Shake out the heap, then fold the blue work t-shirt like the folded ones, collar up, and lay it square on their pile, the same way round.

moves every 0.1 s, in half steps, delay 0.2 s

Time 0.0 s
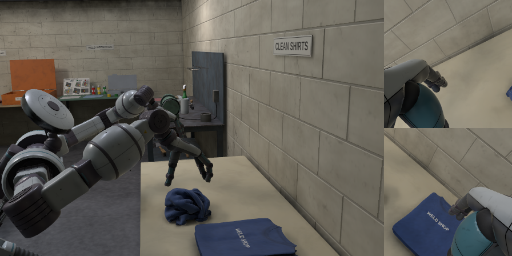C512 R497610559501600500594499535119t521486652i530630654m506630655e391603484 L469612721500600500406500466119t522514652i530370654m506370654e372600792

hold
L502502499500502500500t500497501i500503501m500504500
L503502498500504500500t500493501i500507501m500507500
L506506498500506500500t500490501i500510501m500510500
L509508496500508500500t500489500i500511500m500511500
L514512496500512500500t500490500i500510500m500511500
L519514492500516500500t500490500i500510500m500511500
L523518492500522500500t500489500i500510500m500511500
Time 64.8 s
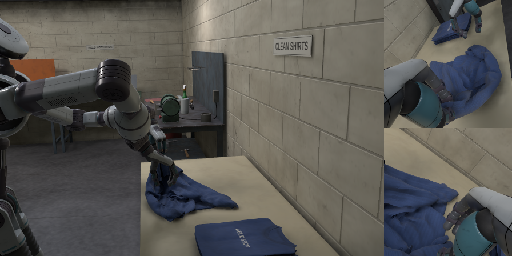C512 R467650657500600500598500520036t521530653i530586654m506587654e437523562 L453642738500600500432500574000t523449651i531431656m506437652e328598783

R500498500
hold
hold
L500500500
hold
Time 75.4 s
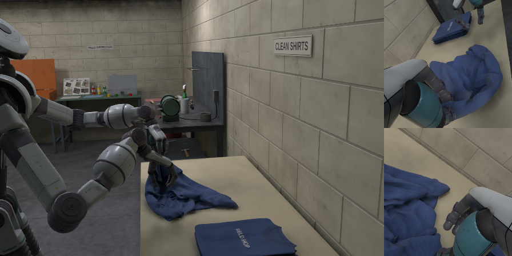C512 R466650650500600500599500516036t521530653i530586654m506587654e392636549 L453642738500600500432500574000t523449651i531431656m506437652e328598783

R497548574501512497500
R495558575502514499500
R493562569500516500500
R496562551499514498500
R497560528499510498500e486516529
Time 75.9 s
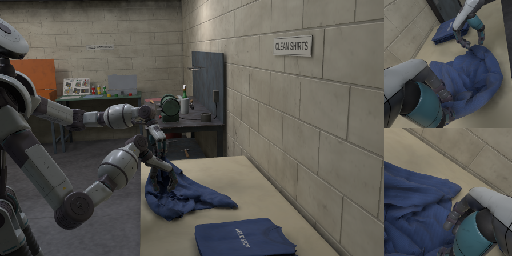C512 R465662669500600501600500507036t521530653i530586654m506587654e391642568 L452642738500600500432500574000t523449651i531431656m506437652e328598783

R498558508501506497500e484512506
R500552500e485510496
R499544498
R500536500
R498526501
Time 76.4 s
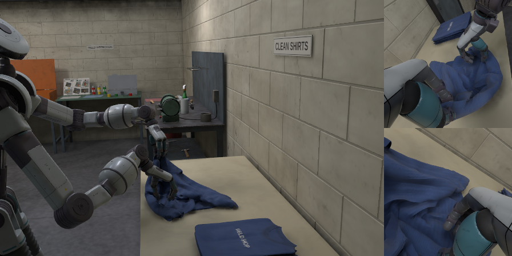C512 R465677674501600500600499500036t521530653i530586654m506587654e387645571 L453642738500600500432500574000t523449651i531431656m506437652e328598783

R500518500
hold
hold
hold
hold
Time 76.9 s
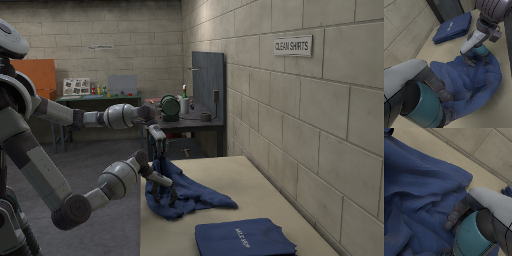C512 R465682674501600500600499500036t521530653i530586654m506587654e386646571 L453642738500600500432500574000t523449651i531431656m506437652e328598783

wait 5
R501504502
R503508501
R504510499
R504510499
Rt501500500
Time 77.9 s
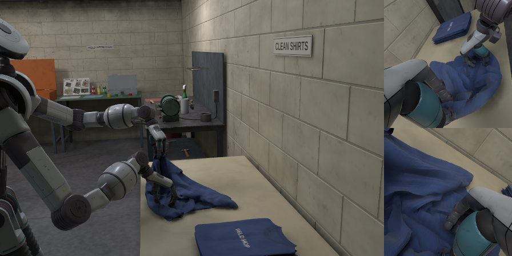C512 R465683674501600500600499500036t521530653i530586654m506587654e386646571 L452642738500600500432500574000t523449651i531431656m506437652e328598783

hold
hold
R500504500500500500500t501503500i500497500m500497500
Rt500507500i500496500m500494500
Rt500510500i500496500m500496500
Rt500505500i500496500m500496500
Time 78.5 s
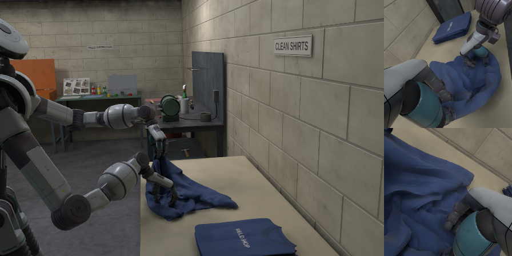C512 R465683674500600500600500500033t521530653i530584654m506584654e386646571 L452642738500600500432500574000t523449651i531431656m506437652e328598783

Rt501504500i500496500m500496500
Rt501504500i500496500
Rt501507498i500497499m500499499
Rt502521494i500489496m500495498
Rt504531489i500482494m500491497
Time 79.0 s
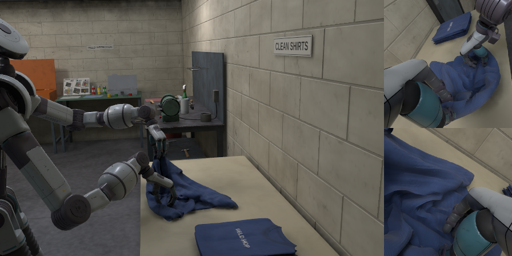C512 R465683674500600500600500500019t521538653i530577654m506579654e386646571 L452642738500600500432500574000t523449651i531431656m506437652e328598783

Rt503525491
Rt501512496i500492498
Rt502510497i499491497m500497499
Rt502514494i499487495m500495499
Rt503516492i499485494m500494498
Rt503517492i500483493m500493498
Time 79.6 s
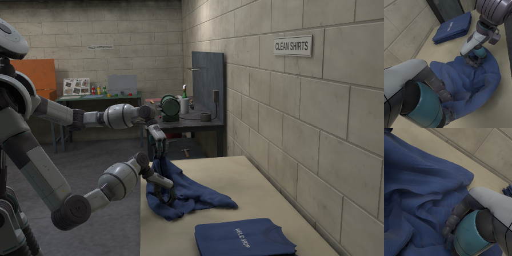C512 R465684674501600500600499500000t521557648i529569652m506570652e385646571 L452642738500600500432500574000t523449651i531431656m506437652e328598783

Rt504517492
Rt504517492m501494498
Rt504518492i498483493
hold
Rm500494498
Rt504518492i500481493
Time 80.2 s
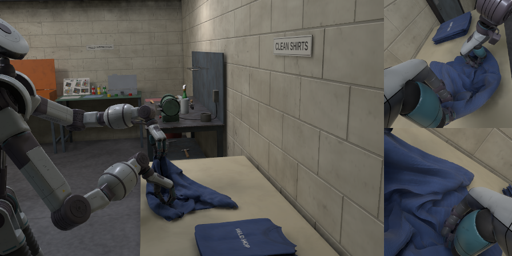C512 R465684674501600500600499500000t521558648i529569653m506568652e385646571 L452642738500600500432500574000t523449651i531431656m506437652e328598783

Ri500481492
Rt504519491m501493497
Rt504520491i498481492
R500498500t504515493i499485494m501496498
R500492500500498500500t502493502i500503499m500510501
R498480501500494500500t501469506i500519501m500520502
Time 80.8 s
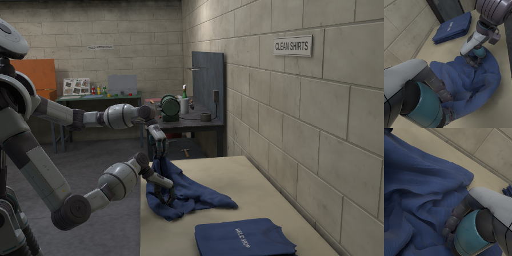C512 R465683674501600500600499500000t521558649i530568654m506567653e385646571 L452642738500600500432500574000t523449651i531431656m506437652e328598783

R498466501498490501500t501461505i500527501m500525502
R497456502499486503500t500466503i500526502
R498456504501482502500m500514500e522480483
R498466504501476502500t499494499
R498478504500472500500
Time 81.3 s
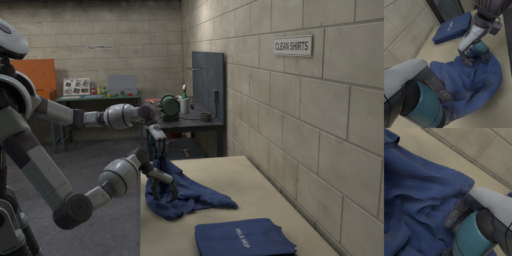C512 R465675675500600500600500510056t522519654i530597655m506593654e389644569 L452642738500600500432500574000t523449651i531431656m506437652e328598783

R496494501498470501500
R497498502501468502500
R498494504503466501500
R497494502503464501500
R497494502501464502500
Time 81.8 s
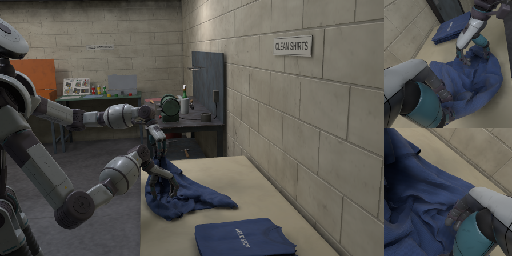C512 R464672676500600499592500539060t521518653i530598655m506598654e392639562 L453642738500600500432500574000t523449651i531431656m506437652e328598783

R498494501501464502500
R498496504503464501500
R497500502503466501500
R497498502501466502500
R498496501501466502500
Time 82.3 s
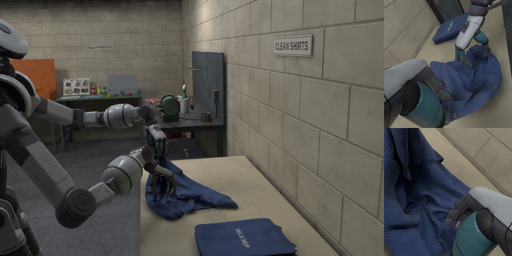C512 R463671676500600500577500563060t521518653i530598655m506598654e396634555 L453642738500600500432500574000t523449651i531431656m506437652e328598783

R499496503501464502500e524470479
R499500503501464502500
R501498502501464502500
R498500501501466502500
R498498501503466501500
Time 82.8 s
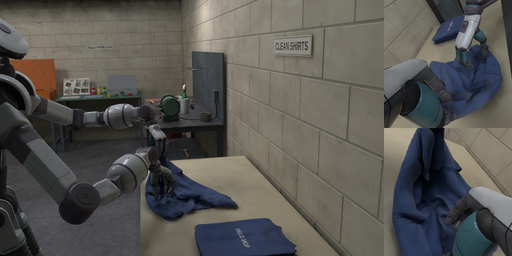C512 R462671677500600499554501584060t521518653i530598655m506598654e402628551 L453642738500600500432500574000t523449651i531431656m506437652e328598783

R498500501501464502500
R500498500501466502500
R500500500501468502500
R498500501501470502500
R499498503501474502500
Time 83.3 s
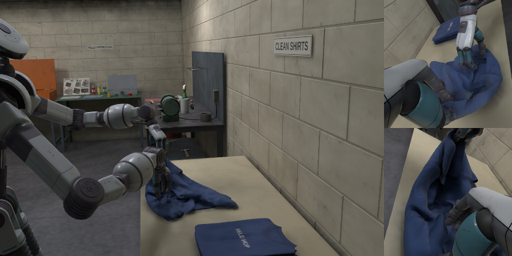C512 R462671677500600500527500596060t521518653i530598655m506598654e407623550 L453642738500600500432500574000t523449651i531431656m506437652e328598783

R499500503501480502500
R500500500501484502500
R500500500500488500500
R500500500500492500500
R500502500498494501500
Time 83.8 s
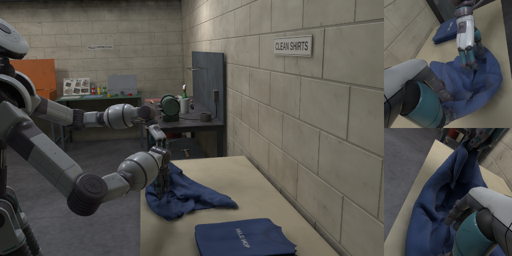C512 R462670677500600500510500600060t521518653i530598655m506598654e409620552 L453642738500600500432500574000t523449651i531431656m506437652e328598783

hold
R500498500500500500500
hold
hold
hold
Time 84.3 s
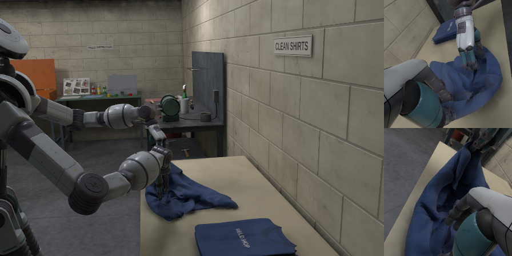C512 R462671677500600500507500600060t521518653i530598655m506598654e409620552 L453642738500600500432500574000t523449651i531431656m506437652e328598783

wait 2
R498502501500498500500
R497504502500496500500
R492510503500492500500
R491514504500488500500
R492520503500486500500
R495522503500488500500
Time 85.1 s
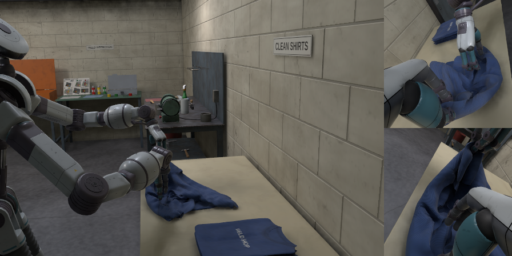C512 R461672678500600500503500600060t521518653i530598655m506598654e409620553 L452642738500600500432500574000t523449651i531431656m506437652e328598783

R497526502500490500500
R497528502502492499500
R497530499500494500500
R499534498
R500528500
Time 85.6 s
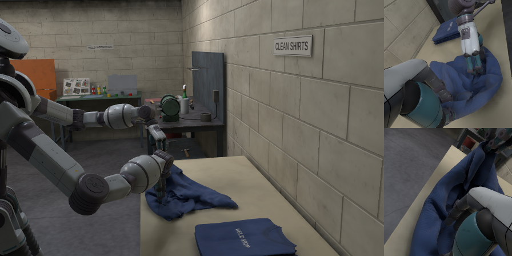C512 R460678678500600500494500600060t521518653i530598655m506598654e409622555 L453642738500600500432500574000t522449651i531431656m506437652e328598783

R500520500
R500508500
hold
Ri500500499
hold
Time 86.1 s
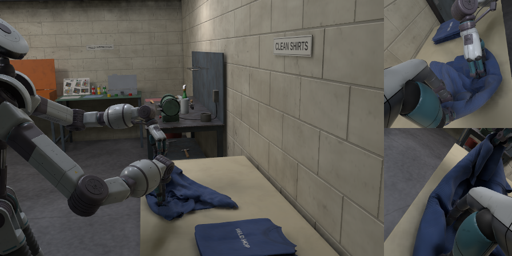C512 R460683678500600500493500600060t521518653i530598655m506598654e408623556 L452642738500600500432500574000t522449651i531431656m506437652e328598783

hold
Rt501499501
R500504500
R500506500
hold
R500508500
Ri499500501
R500506500
R501504497t501500500m499500501
hold
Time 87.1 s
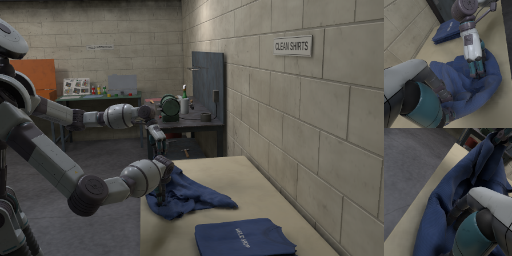C512 R460683679500600499493501600060t521518654i529598655m506598654e408623556 L452642738500600500432500574000t522449651i531431656m506437652e328598783

hold
R500506500
Rt501499500i501500500
R500504500t501499499
hold
Ri500501499m500501499
hold
Rm501501499
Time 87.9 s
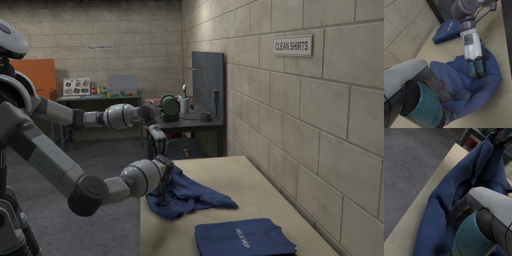C512 R460683678500600500493500600060t521517653i530598654m505598654e408623556 L452642738500600500432500574000t522449651i531431656m506437652e328598783

Rm501501500
Rt500502500i500499500m500499500
Rt500505501i500495501m500496501
R500504500
Rm500496500
Rt500505500i500494500m500495500
Rm500495500
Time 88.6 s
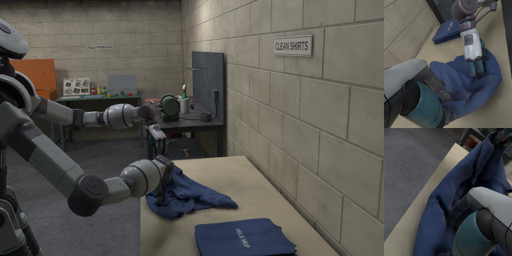C512 R460683678500600500493500600055t521520654i530595655m506595655e408623556 L452642738500600500432500574000t522449651i531431656m506437652e328598783

Rt500505500
Rt500506499i500495499
Rt501519496i500487497m500494498
Rt502528493i500481495m500491497
Rt502526494i500483496m500490498
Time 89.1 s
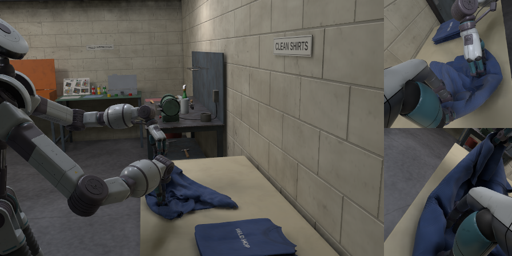C512 R460683678500600499493501600041t521527653i530587654m506590654e408623556 L452642738500600500432500574000t522449651i531431656m506437652e328598783

R500502500t503523493i500484496m500490498
Rt502516495i500488497m500492498
R500502500t501511497i499490498m500493499
R500504500t501506499i499492499m500496500
R500506500t500501501i499495500m500498501
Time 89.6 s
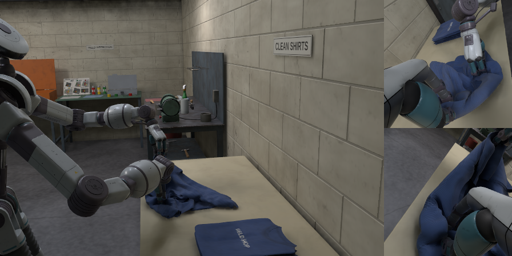C512 R460684678500600500493500600006t523549648i530573652m506577651e408624556 L452642738500600500432500574000t523449651i531431656m506437652e328598783

Rt500499501i500497500m500499501
Rt500498502i500498500
Rt500500501i500497500m500498501
Rt501507498i500493498m500496499
Rt501513496i500489497m500494499
Rt503523491i500482493m500490497
Rt503525489i500481492m501490496
R501504497t503526489i499480492m501490496
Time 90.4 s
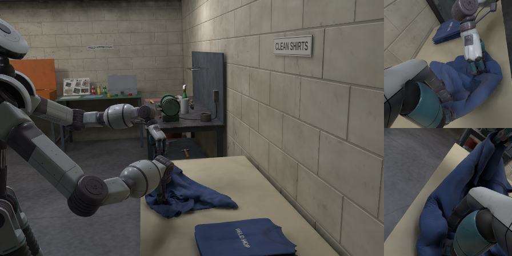C512 R460684679500600500493500600005t522547651i530571653m506574653e408624556 L452642738500600500432500574000t523449651i531431656m506437652e328598783

Ri499480492
hold
R500504500t503527489i500479491m500490496
hold
Ri499478491
Rm501489496
hold
Rt504528488
Ri502477491m500489495
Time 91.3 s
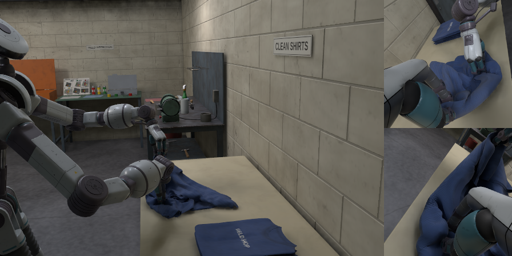C512 R460683679500600500493500600003t522548651i527571654m506571654e408624556 L452642738500600500432500574000t523449651i531431656m506437652e328598783

R501502497
R501498497t504529488 L500498500
R501492497500502500500i501477490 L500496500
R501482497t504530487m501489495 L502492499
R501470494500504500500i502476490 L502490499
R503458493500506500500 L502486499
R502448492500506500500m500488495 L500484500503498501500
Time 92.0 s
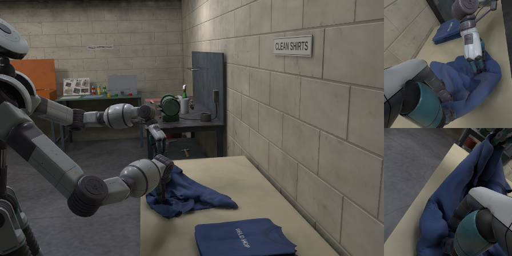C512 R460680678500600500495500600003t522547652i528570655m506571654e408623555 L453640738500600500432500574000t523449651i531431656m506437652e329597783

R502440489500508500500t502531487i491480491m500487494 L502482499
R503436486500508500500t503532486 L502480499500498500500
R503436483500508500500i492481491m501486494 L501480497496498498500
R504438481501508502500i500477490 L501480497495498496500
R506438479503510501500t508532487 L502480499497498495500
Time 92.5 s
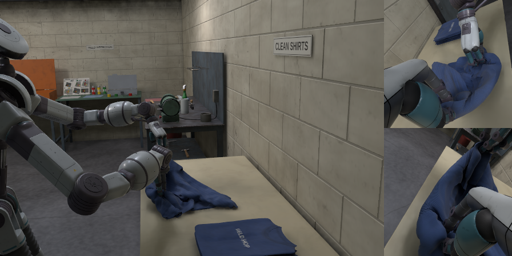C512 R460667675500600500501500600002t518547652i527568654m506570655e410618549 L453636738500600500431500573000t522449651i531431656m506437652e329596783

R504438478504512499500 L502480499497498495500
R505440475506514498500t506533486 L502480499495496496500
R507440471506514498500 L502480499495496496500
R508442468507514500500m500486493 L502478499495496496500
R508442466507514500500 L502478499497498495500
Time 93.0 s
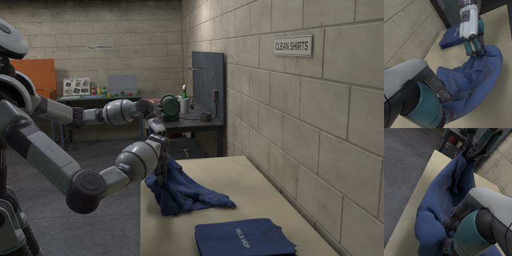C512 R462649669502600504512495599002t520547652i533567655m506571655e410614541 L454630737505600496429506571000t522449651i531431656m506437652e327595784

R507444464506514498500 L502480499497498495500
R508444461506514498500 L501480497495498496500
R508446458506514498500 L502480499495496496500
R510448457507514500500 L502480499e494492506
R511448455507512500500 L502480499497496495500e496492508
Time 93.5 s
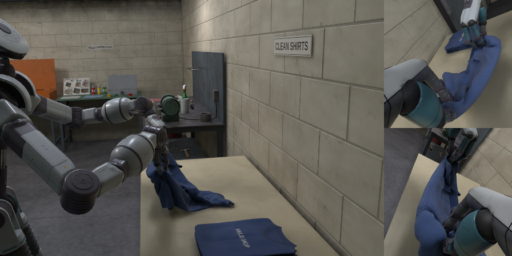C512 R464635660504599510525489596001t519547652i533567655m505571655e408609530 L454625736509599492428511569000t522449651i531431656m506437653e326595785

R512450453506512498500 L502480499
R510456457506512498500t507533486 L500484500495498496500
R508464466504510499500 L503484501
R507474471503508501500 L501490502498498497500
R506484479502506499500i496477489m501485493 L501494502499498498500
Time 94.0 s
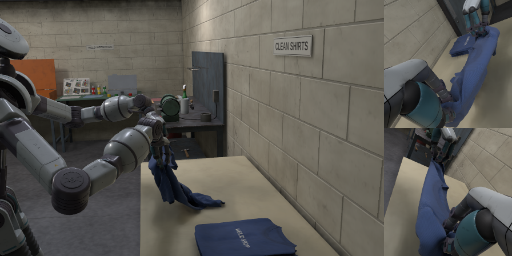C512 R466624650506599515534483593001t519547652i533567655m505571655e404604520 L455621736512599490427516567000t523449651i531431656m506437653e325594786

R506488484 L501496502
R502492489
hold
Ri499476489
hold
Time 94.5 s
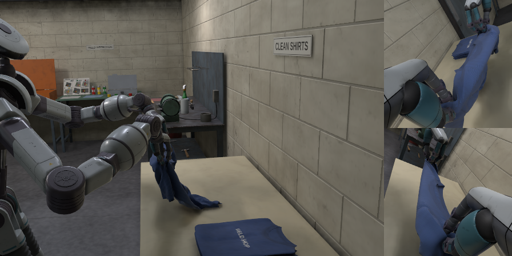C512 R467620646507598517537482591001t517548652i530568655m505571655e403602517 L455619735513599489427517566000t523449651i531431656m506437653e325594786

hold
hold
hold
hold
hold
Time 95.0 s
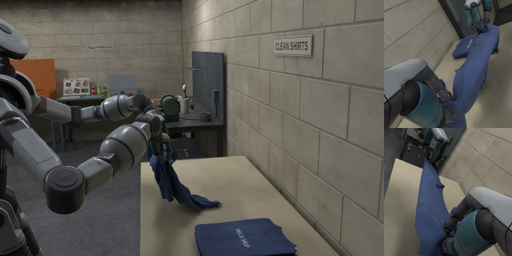C512 R467620646507598517537482591001t518548652i531568655m505571656e403602517 L455619735513599489427517566000t523449651i531431656m506437653e325594786

hold
hold
hold
hold
hold
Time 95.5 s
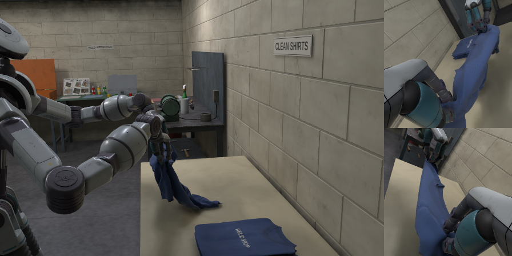C512 R467620646507598517537482591001t518548652i531568655m505571656e403602517 L455619735513599489427517566000t523449651i531431656m506437653e325594786

hold
hold
hold
hold
hold
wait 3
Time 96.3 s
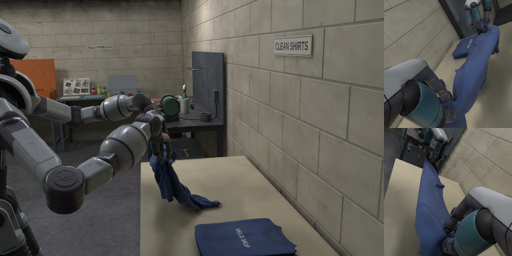C512 R467620646507598517537482591001t518548652i531568655m505571656e403602517 L455619735513599489427517566000t523449651i531431656m506437653e325594786

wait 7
R502496499500502500500 L499496503
R502490499 L499488503499500498500
R502478499500504500500e505486497 L499476503
R502468499502504499500 L501468502499498498500
R502454499503506498500 L502452499498498497500
R502444499503508498500 L501444497498498497500
R504428499503510498500 L501430497497498495500
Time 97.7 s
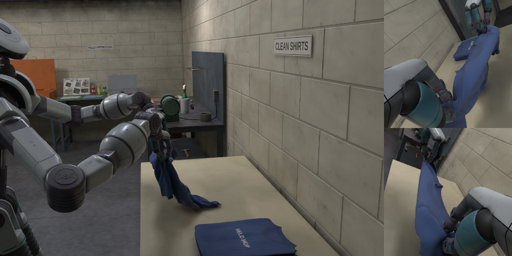C512 R468614646508598518539480590001t518548652i531567655m504571656e404600517 L455614735514598487426519565000t523449651i531431656m506437653e325592787

R504418499503510498500 L503420498497498495500
R504412499505512497500 L502412496496498493500
R504410499505512497500 L501408494494498494500
R503406498507510496500 L503408493494498494500e513468508
R503406498507510496500 L504408495496498493500
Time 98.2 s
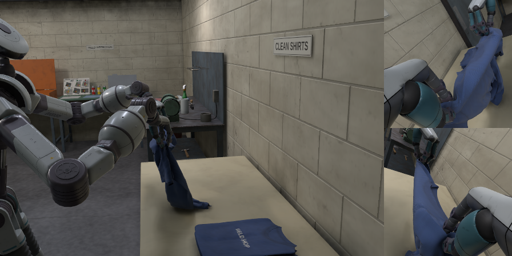C512 R468595647511597521547476585001t517548652i531567655m504571656e408594518 L456595734519597484426525563000t523449651i531431656m506437653e327587788

R503408498506508494500 L504408495496498493500
R503408498507508493500 L503406493494498492500
R504408495507508493500 L503408493493498493500
R503410493507508496500 L504408492493498493500
R504406492507506496500 L504408492494498492500
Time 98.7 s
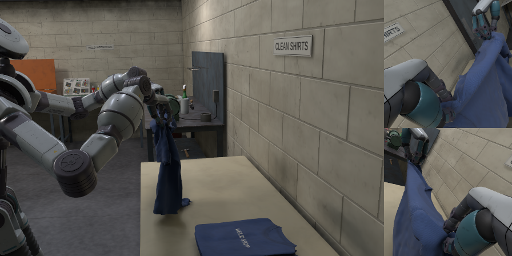C512 R469572646518595526552468579001t517548652i531567655m504571656e413588520 L457572732525595480427532560000t523449651i531431656m506437653e331579789

R504408492508506494500 L504408492494498492500
R506410491507508493500 L503410493496498493500e520464501
R505408489507508493500 L503408493494498494500e522462500
R505408489507508493500 L504408492494498492500e522464497
R506408487508508494500 L504410492494498492500
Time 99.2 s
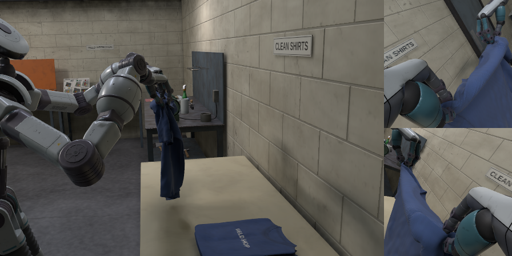C512 R471549644524592531555461574001t517548652i531567655m504571656e418580523 L459548730531592476428539557000t523449651i531431656m506437653e337571789

R506412487507508496500 L504412492494498492500
R506414487507506496500 L504416492494498494500
R505424489506506494500 L504424492494498494500
R505434489506506494500 L503436493496500493500
R503450491t509533486 L502450496
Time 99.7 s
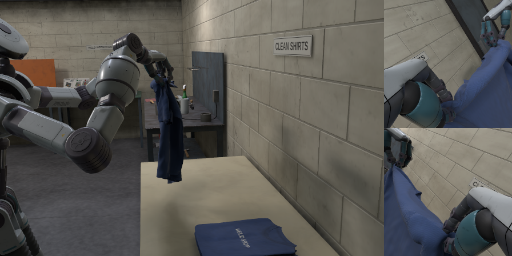C512 R472526642530589535557454568000t517548652i531567655m504571656e423571526 L460526728536589472430546554000t523449651i531431656m506437653e344563787

R502460492503504498500 L501460497498500497500
R501472494 L501470497498498497500
R502480496503502498500 L502482499
hold
hold
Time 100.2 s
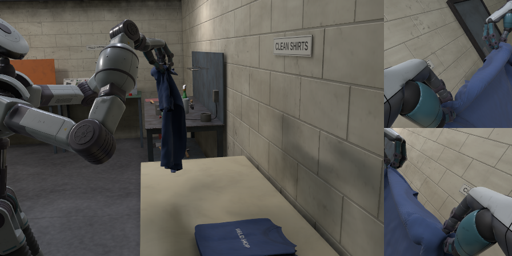C512 R473515640533587537558450564000t516548652i531567655m504571656e425566528 L461515727540587470431550552000t523449651i531431656m506437653e347559786

hold
L498498501
hold
hold
hold
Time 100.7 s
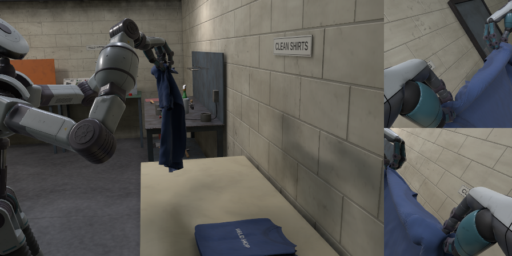C512 R473515640534587537558450564000t516548652i531567655m504571656e425567528 L461514727540587470431550552000t522449651i531431656m506437653e347559786

hold
hold
hold
hold
hold
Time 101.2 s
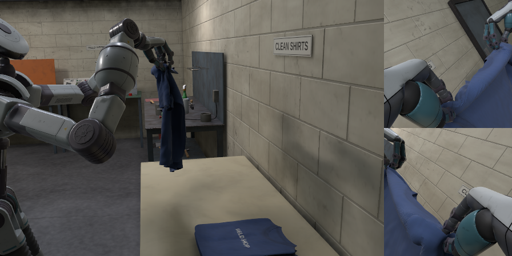C512 R473515640534587537558450564000t516548652i531567655m504571656e425567527 L461514727540587470431550552000t522449651i531431656m506437653e347559786

hold
hold
hold
hold
hold
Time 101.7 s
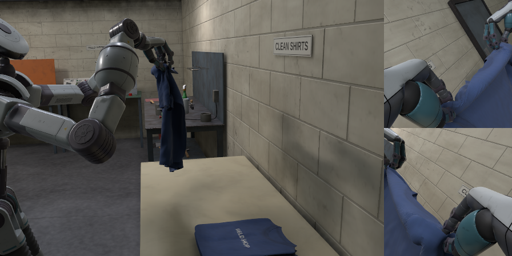C512 R473515640534587537558450564000t516548652i531567655m504571656e425567527 L461514727540587470431550552000t522449651i531431656m506437653e347559786

hold
hold
hold
hold
Rt508527489i498480492m502486494
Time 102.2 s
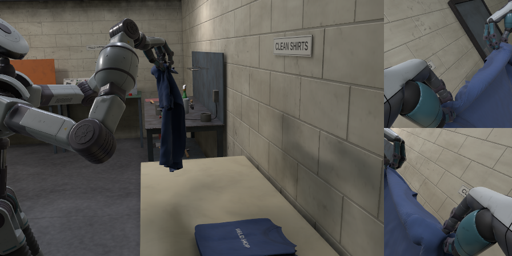C512 R473515640534587537558450564000t516548652i531567655m504571656e425567527 L461514727540587470431550552000t522449651i531431656m506437653e347559786

Rt507521493i498485494m502489495
Rt506515496i499488496m502491496
R499498496t506512497i500490497m501492497
R500498493t506510497i500492497
R501498487t505509497m500493497
R502500484t504508498i499493497
R502500484i499494498 L500500500
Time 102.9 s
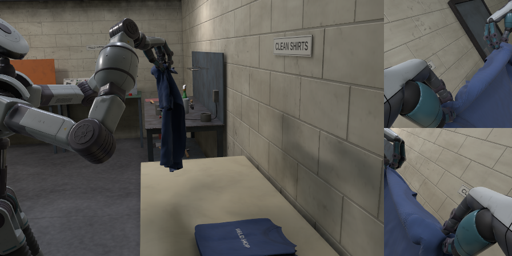C512 R473515639534587537558450564002t518546653i531566655m506570656e424567527 L461514727540587470431550552000t522449651i531431656m506437653e347559786

R500500486t504507499m500495498
R501498487i499495498
R503498486
R502500484t502506498
R502500484
